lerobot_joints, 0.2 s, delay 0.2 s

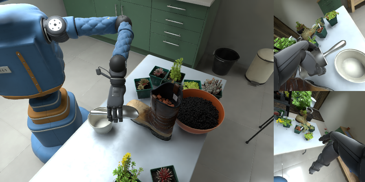R joints 136 9 -74 93 -89 106 -95, 431 31 492, 0 0 -100, 100 0 0, 96, tips 17 -13 122, 29 106 123, 6 107 125, -18 107 121. L joints 61 90 -57 111 85 -48 5, 495 448 170, 3 0 -100, -95 30 -2, 53, tips 16 -13 123, 27 -84 124, 6 -81 125, -16 -83 121. Torso joints 282. Camera 989 428 823, -67 16 -73, 25 97 -1
{"right_j1.pos": 136.0, "right_j2.pos": 8.5, "right_j3.pos": -74.1, "right_j4.pos": 92.9, "right_j5.pos": -88.7, "right_j6.pos": 105.9, "right_j7.pos": -95.4, "right_grip.pos": 100, "right_thumb_x.pos": 16.8, "right_thumb_y.pos": -12.7, "right_thumb_z.pos": 121.9, "right_index_x.pos": 29.1, "right_index_y.pos": 105.9, "right_index_z.pos": 123.5, "right_middle_x.pos": 5.6, "right_middle_y.pos": 107.0, "right_middle_z.pos": 124.6, "right_ring_x.pos": -18.0, "right_ring_y.pos": 106.8, "right_ring_z.pos": 121.1, "left_j1.pos": 61.4, "left_j2.pos": 90.2, "left_j3.pos": -56.8, "left_j4.pos": 111.2, "left_j5.pos": 85.3, "left_j6.pos": -47.9, "left_j7.pos": 4.5, "left_grip.pos": 55, "left_thumb_x.pos": 16.3, "left_thumb_y.pos": -13.0, "left_thumb_z.pos": 123.0, "left_index_x.pos": 26.9, "left_index_y.pos": -83.6, "left_index_z.pos": 124.0, "left_middle_x.pos": 5.6, "left_middle_y.pos": -80.6, "left_middle_z.pos": 124.7, "left_ring_x.pos": -15.8, "left_ring_y.pos": -82.7, "left_ring_z.pos": 121.0, "t1.pos": 282.4}

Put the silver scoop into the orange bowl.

{"right_j1.pos": 135.9, "right_j2.pos": 8.5, "right_j3.pos": -74.2, "right_j4.pos": 92.9, "right_j5.pos": -88.8, "right_j6.pos": 105.8, "right_j7.pos": -95.4, "right_grip.pos": 100, "right_thumb_x.pos": 16.8, "right_thumb_y.pos": -12.7, "right_thumb_z.pos": 121.9, "right_index_x.pos": 29.1, "right_index_y.pos": 105.9, "right_index_z.pos": 123.5, "right_middle_x.pos": 5.6, "right_middle_y.pos": 107.0, "right_middle_z.pos": 124.6, "right_ring_x.pos": -18.0, "right_ring_y.pos": 106.8, "right_ring_z.pos": 121.1, "left_j1.pos": 65.9, "left_j2.pos": 111.0, "left_j3.pos": -65.3, "left_j4.pos": 120.7, "left_j5.pos": 89.7, "left_j6.pos": -37.3, "left_j7.pos": 10.4, "left_grip.pos": 40, "left_thumb_x.pos": 19.3, "left_thumb_y.pos": -35.0, "left_thumb_z.pos": 119.9, "left_index_x.pos": 26.2, "left_index_y.pos": -73.5, "left_index_z.pos": 123.8, "left_middle_x.pos": 5.6, "left_middle_y.pos": -72.7, "left_middle_z.pos": 123.3, "left_ring_x.pos": -15.8, "left_ring_y.pos": -78.7, "left_ring_z.pos": 121.0, "t1.pos": 282.8}
